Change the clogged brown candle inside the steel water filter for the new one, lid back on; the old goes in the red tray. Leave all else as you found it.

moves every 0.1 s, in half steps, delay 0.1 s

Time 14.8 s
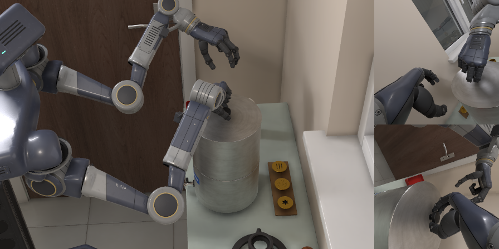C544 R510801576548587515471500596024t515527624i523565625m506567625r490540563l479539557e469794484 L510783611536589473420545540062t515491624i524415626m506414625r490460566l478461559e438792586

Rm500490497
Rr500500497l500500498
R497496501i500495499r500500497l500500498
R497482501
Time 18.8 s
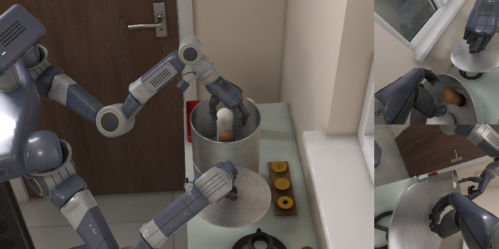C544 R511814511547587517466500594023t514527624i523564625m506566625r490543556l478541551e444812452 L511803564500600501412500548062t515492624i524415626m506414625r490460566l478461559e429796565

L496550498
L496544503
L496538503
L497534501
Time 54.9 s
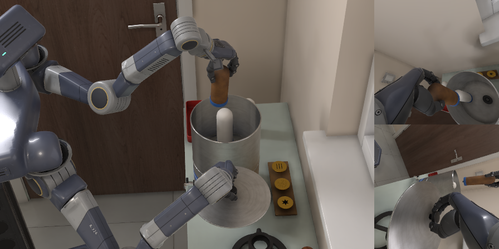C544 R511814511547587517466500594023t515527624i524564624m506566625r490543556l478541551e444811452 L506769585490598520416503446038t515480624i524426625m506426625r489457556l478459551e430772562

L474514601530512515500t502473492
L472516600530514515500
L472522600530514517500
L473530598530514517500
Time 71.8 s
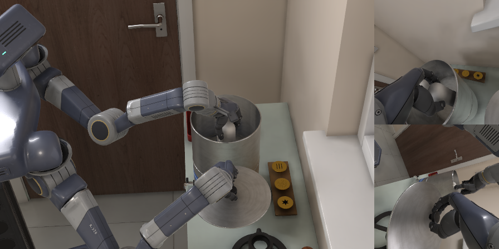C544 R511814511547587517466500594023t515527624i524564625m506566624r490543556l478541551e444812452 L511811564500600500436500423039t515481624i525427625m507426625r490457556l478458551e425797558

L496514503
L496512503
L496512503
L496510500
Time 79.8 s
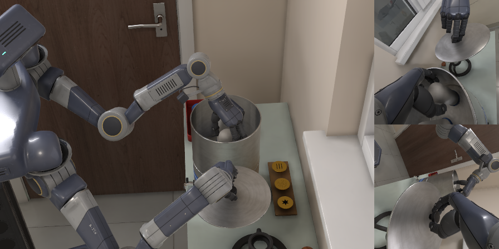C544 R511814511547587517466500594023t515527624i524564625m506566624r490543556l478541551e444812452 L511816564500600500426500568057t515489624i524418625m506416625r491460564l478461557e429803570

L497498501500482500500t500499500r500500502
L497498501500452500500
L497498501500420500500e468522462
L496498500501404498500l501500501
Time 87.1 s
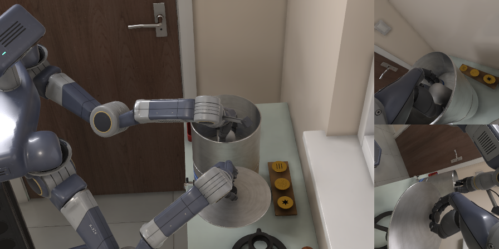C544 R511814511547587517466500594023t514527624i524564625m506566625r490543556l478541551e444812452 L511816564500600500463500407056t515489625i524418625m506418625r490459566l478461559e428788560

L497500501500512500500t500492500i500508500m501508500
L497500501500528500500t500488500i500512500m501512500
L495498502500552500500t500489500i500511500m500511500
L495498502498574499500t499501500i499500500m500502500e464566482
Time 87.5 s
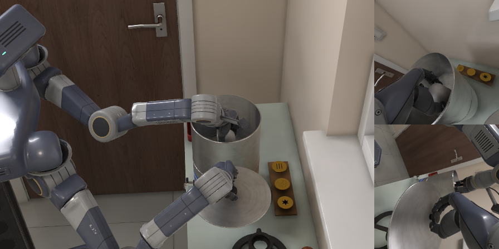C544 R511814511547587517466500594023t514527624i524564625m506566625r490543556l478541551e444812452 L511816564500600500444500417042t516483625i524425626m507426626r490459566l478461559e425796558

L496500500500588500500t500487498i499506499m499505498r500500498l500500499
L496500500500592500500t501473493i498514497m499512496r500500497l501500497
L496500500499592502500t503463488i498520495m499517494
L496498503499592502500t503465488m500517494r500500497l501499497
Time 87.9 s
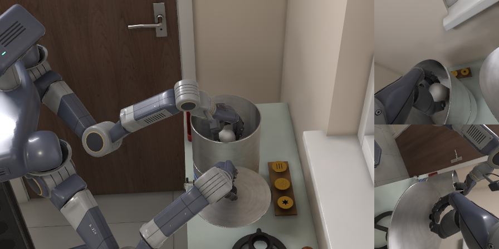C544 R511814511547586517466500594023t514527624i524564625m506566625r490543556l478541551e444812452 L511816564500600500405500470039t516480624i524425626m505426625r490459564l479461557e420806557

L496498503500592500500t503464487i498522494m500520493r500500497
L496498503500590500500l500500498
L497498501500588500500t502465488m500519494r500500497l500500498e530478529
Rt500515496m500490496 L497498501499582502500t501474493i498516497m500514496
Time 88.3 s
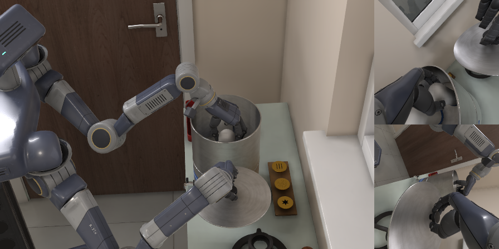C544 R511814511547587517466500594023t514527624i524564625m506566625r490543556l478541551e444812452 L511816564500600501407500537038t516480624i525426625m506427625r491460561l479460554e424805563

L496498503499566502500t500490498i499505499m500505499r500499500l500499500
L495498502498544499500t500500499i500499500m500499500r500500502l500500501
L495498502498516499500t500501500i500497500m500497500
L495498502500488500500t500502500i500497500m500497500
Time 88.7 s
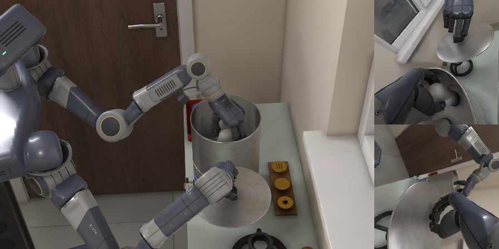C544 R511814511547587517466500594023t514527624i524564625m506566625r490543556l478541551e444812452 L511816564500600500424500566043t516483624i525424626m506425625r491459561l479460555e428802567

L497498501502450501500t500503500i500496500m500496500
L497500501502418501500t500508500i499492500m500492500r500500502l500500502
L496498500501402498500t499506500i499494500m500494500e463520457
L497498501501396498500i499498500m500497500l500500503
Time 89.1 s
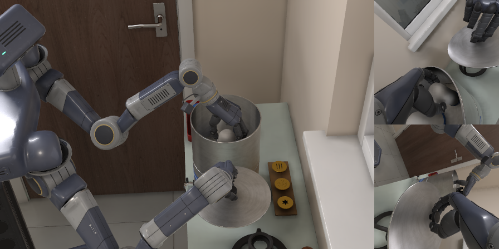C544 R511814511547587517466500594023t514527624i524564625m506566625r490543556l478541551e444812452 L511816564499600500402499518057t515489624i524416626m506418626r491460563l479460556e422806560

L497498501501394498500t499500500r499500502
L497498501501394498500
L499496502503394499500t500499500i500501500r500500502l500500501
L499496502503396499500l500501501
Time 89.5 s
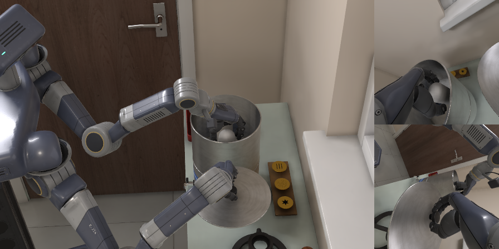C544 R511814511547587517466500594023t514527624i524564625m506566625r490543556l478541551e444812452 L511816564499600500418499443056t515489624i524417626m506418626r490460565l478460558e421803556

L496496503501410498500r500500501
L496498503501426498500t500499500m501501500
Rt501514497 L496498503501456498500t500491500i500509500m501509500
L496498503498496499500t500488500i500512500m500512500
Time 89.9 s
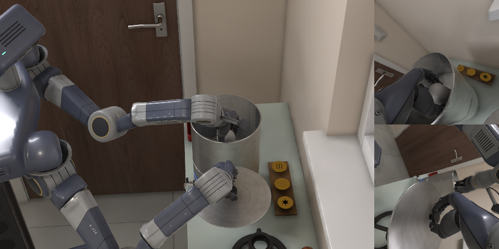C544 R511814511547587517466500594023t515527624i524564625m506566625r490543556l478541551e444812452 L511816564500600501459501409052t515487624i524420626m507420626r490460566l478461559e427789559

L495500502497536501500t500493500i500508500m500508500
L496500500499568502500t501490498i500502499m500504498r500500499e469560482
L496500500500586500500t502476494i499507498m500510496r500500497l501500497
L496500500500590500500t503464489i498515496m499516494
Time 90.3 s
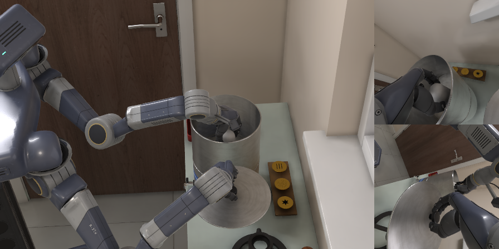C544 R511814511547587517466500594023t515527624i524564625m506566625r490543556l478541551e444812452 L511816564499600500425500434041t516481624i524426625m506424625r490460565l478461559e421801556

L496498503500592500500t502467489m499517494r500500497
L498498504500592500500t502465488i498519495m500520493r500500497l501499498
L498500504500592500500l501499498
L496500503500592500500m500520494r500500497l500499498e521492521
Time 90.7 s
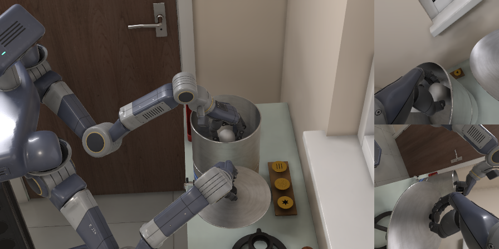C544 R511814511547586517466500594023t515527624i524564625m506566625r490543556l478541551e444812452 L511816564500600501400500497039t515480624i524426625m506425625r490460561l479460555e420807558

L497500501499590502500
L497500501499586502500t502467489i498517496m499519494l500500498
L496498503498572499500t501483497i499508499m500509498l500500499
L496498503498554499500t501500500i500499500m501500500r500500501l500500501
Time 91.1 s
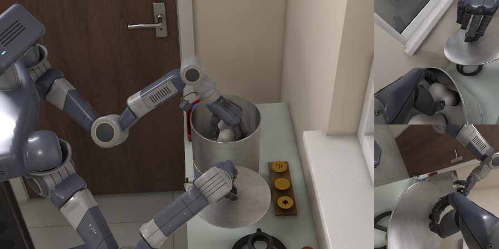C544 R511814511547587517466500594023t515527624i524564625m506566625r490543556l478541551e444811452 L511816564500600501417500556039t515480624i524426625m506425625r490460559l479460553e427803565

L497500501500528500500t500501500i500498500m501498500
L496500503500500500500t500502500i500497500m500497500
L496498500500466500500t499503500i500496500m500496500
L496498500500430500500t499509500i500492500m500492500r500500502l501500501e470520462
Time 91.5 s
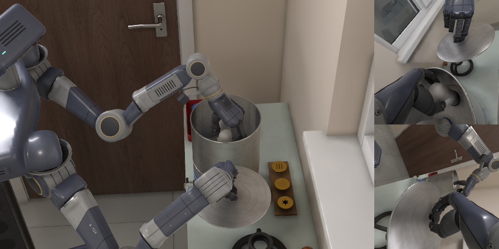C544 R511814511547587517466500594023t515527624i524564625m506566625r490543556l478541551e443811452 L511816564500600500418500557046t515483624i524423625m506422625r490460560l478460555e427803565

Rt499515496 L497500501500406500500t500507500i500494500m500495500r500500503l501501503
L497498501500396500500t500504500i500497500m500498500r500499503l501502503
L497498501503394499500m500501500r500499503l500501503
L496496503503394499500t500499500r500500502
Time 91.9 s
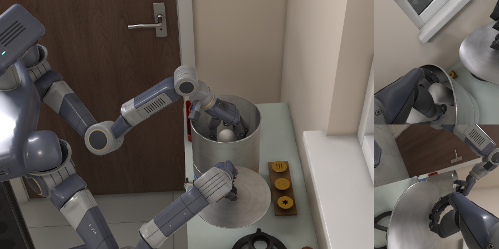C544 R511814511547586517466500594023t515527624i524564625m506566625r490543556l478541551e443811452 L511816564499600500401499487057t515490625i524417625m506417625r490459564l479461558e420806558

L499496502501394498500r500500502
L497496501501394498500l500500501
L496498503501404498500
L498496504501420498500
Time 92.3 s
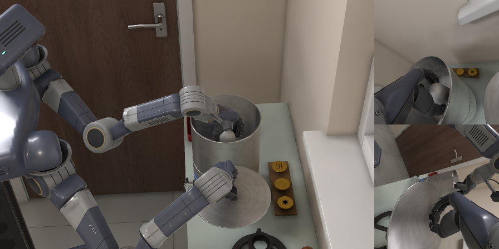C544 R511814511547587517466500594023t515527624i524564625m506566625r490543556l478541551e444811452 L511816564500600500438500422056t515489625i524417625m507417625r490459566l479461559e423797556

L498498504501442498500t500494500i500506500m500506500
L496498503501480498500t500488500i500512500m500512500
L495498502500520500500t500488500i500512500m500512500
L496500500499556502500t500496499i499500500m500500499e471552481
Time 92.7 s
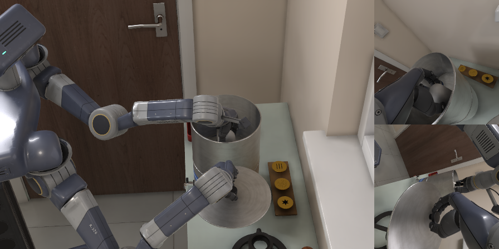C544 R511814511547587517466500594023t515527624i524564625m506566625r490543556l478541551e444811452 L511816564500600501453500412042t515483625i524426626m507426626r490459566l478461559e426792558

L496500500499580502500t501484497i499503499m500504498r500500498l500499498
L496500500500590500500t502471492i498511497m499511495r500500497l501500497
L496498503500590500500t502467490i498516496m499515495l501499497
L498498504500590500500t502469490r500500497l501499498
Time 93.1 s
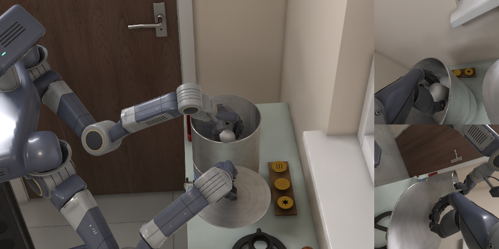C544 R511814511547586517466500594023t515527624i524564625m506566625r490543556l478541551e444812452 L511816564499600500410500457040t516480624i524425625m506425625r490459563l479461557e420804556

L498498504500592500500t502465488i498520495m500519494r500500497l501500498
L498498504500592500500l500500498e517496520
L498498504499592502500r500500497l500500498
L496498503497588501500
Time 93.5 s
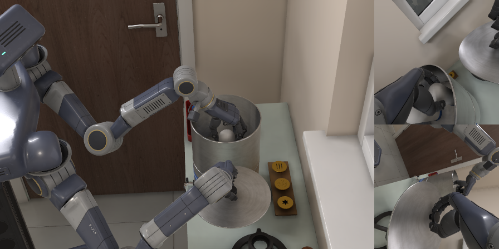C544 R511814511547586517466500594023t515527624i524564625m506566625r490543556l478541551e444812452 L511816564500600501403499524039t516480624i524426625m506426625r491460560l479460554e422805560

L496498503497580501500t501476494i499512498m500512497l500500499
L497498501500562500500t500494499i500503499m500503499r500500501l500500501
L497498501500542500500t500501500i500499500m500499500
L497498501499520502500t500502500i500498500m500498500
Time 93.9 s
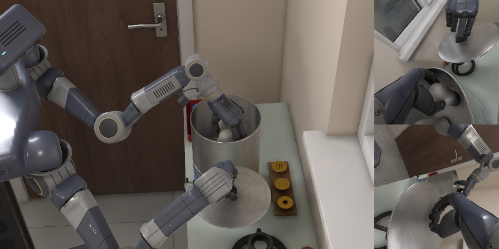C544 R511814511547587517466500594023t515527624i524564625m506566625r490543556l478541551e444812452 L511816564500600501425500566042t516482624i524425625m506425625r491460560l479460554e428801566

Lt500503500i499496500m500497500
Lt499506500i499495500m500495500r500500501
Lt499507499i500494500m500494500r500500502l500501502
Lt499504499i500497500r500500504l500501504
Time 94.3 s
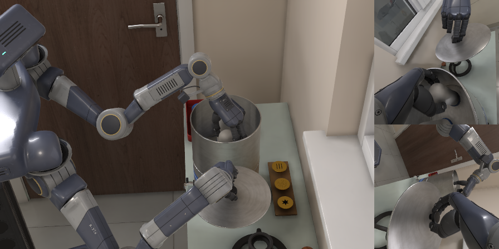C544 R511814511547587517466500594023t515527624i524564625m506566625r490543556l478541551e444812452 L511816564500600500426499567053t516488624i523420625m506420625r491460561l479460555e429800567

Lt499501500r499500504
L495500502500498500500r499500502
L495500502500492500500i500499500m501499500r500500502l500500501
L497498501501476498500e488506483
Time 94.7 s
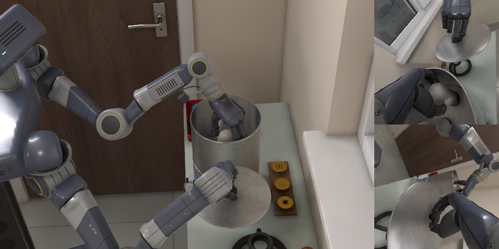C544 R511814511547587517466500594023t515527624i524564625m506566625r490543556l478541551e444812452 L511816564499600500424499565056t515489624i523418625m506418625r490460565l478461559e428801567

L497498501501442498500l501500501
L497498501500414500500
L496498500500400500500
L497496501501396498500e470508465
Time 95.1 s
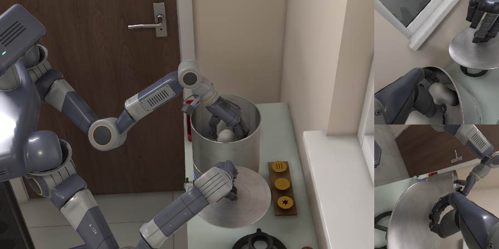C544 R511814511547587517466500594023t515527624i524564625m506566625r490543556l478541551e444812452 L511816564499600500401499514056t515489624i524418625m507418625r490460566l479461559e422805559

L497498501503394499500
L497496501503394499500
L499498502503394499500
L499498502501400498500
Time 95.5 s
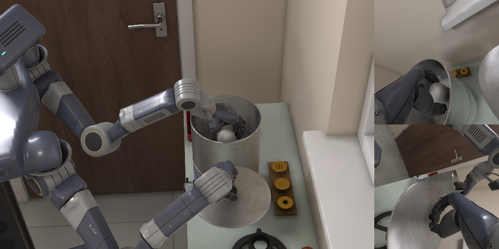C544 R511814511547587517466500594023t515527624i524564625m506566625r490543556l478541551e444812452 L511816564499600500421499439056t515489624i524418625m507418625r490460566l479461559e421801555

L498496504501414498500
L496496503501430498500t500497500i500503500m500502500
L496496504t500489500i500511500m500511500
L496498503500504500500t500488500i500512500m500512500
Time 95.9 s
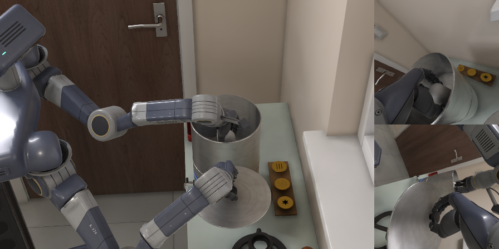C544 R511814511547587517466500594023t515527624i524564625m506566625r490543556l478541551e444812452 L511815564500600501459500409049t515486624i524421625m507421625r490460566l479461559e427789558

L496500500498542499500t500499500i500501500m500501500
L496500500498572499500t500489498i500502500m499501499r500500499l500500499e468562479
L496500500500588500500t502475494i499509498m499508497r500500497l500500497
L496500503500590500500t503466489i498517496m499516495
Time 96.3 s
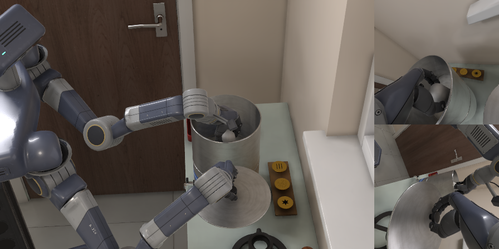C544 R511814511547586517466500594023t515527624i524564625m506566625r490543556l478541551e444811452 L511816564500600500422500437040t515480624i524425625m506424625r490460565l479461558e420801555

L498500504500590500500r500500497l501500497
L498500504500592500500t502465488i498520495m500519494r500500497l501499498
L498500504500592500500l501499498e513500515
L498500504499592502500r499500497l500500498
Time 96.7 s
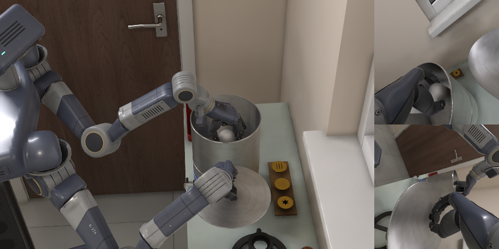C544 R511814511547586517466500594023t515527624i524564625m506566625r490543556l478541551e444811452 L511816564500600500400500500038t516480624i524426625m506426624r491460561l479460555e420805557

L498500504499590502500m500517495l500500498
L498500504500586500500t502470491i498516497m500515496r500500498
L496500503498570499500t500487498i499506499m500506499r501500500
L496500503497550501500t500501500i500499500m500499500r500500502l501500501
